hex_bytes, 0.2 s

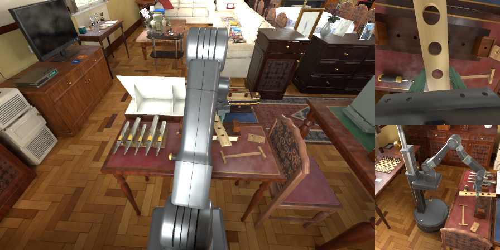R 159 625 697, 1 100 1, 99 -1 16, 49. Base. Head 0 43. Camera 796, 0 68 73, 100 0 0

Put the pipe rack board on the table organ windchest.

89F7E78537E184A4B5A3E800800800800800
